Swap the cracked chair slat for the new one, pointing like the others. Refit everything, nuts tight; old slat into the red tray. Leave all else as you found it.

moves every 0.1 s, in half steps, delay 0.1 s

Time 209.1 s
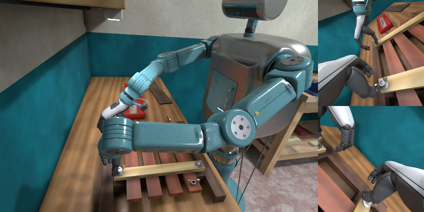C528 R462609390500600500404500471037t518521624i522573625m504573625e515554465 L470609347500600500557500418038t513481624i521427625m504428625e549562341

hold
Rt497505500
R497500503 Lt501495499
Rt497503499 Lt501495499
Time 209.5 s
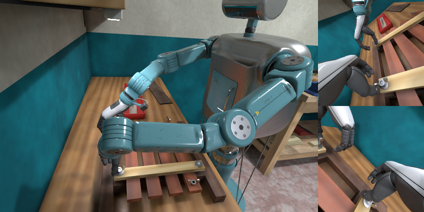C528 R462609390500600500404500471035t517523625i522573625m504573625e515554464 L470609347500600500557500418036t513478625i521427625m504428625e549562341

Rt497502499
Rt496501499 Lt501496499
Rt496500499i499501500m500501500 Lt502498499i500499500m500498500
R505498504t496497500i499503500m500504500 L504498500t502501500i500496500m500496500
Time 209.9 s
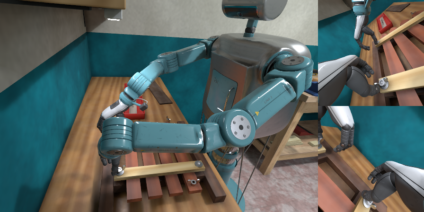C528 R461609390500600500404500471035t516523624i522573625m504573625e515554464 L470609347500600500557500418035t514478624i521427625m504428625e549562341

R512494507t496496500 L509494495t502502500
R514486508t497495500 L512486492t501503500
R510478507t501496500 L513478495t500504500
R507474505t502498500 L510476498
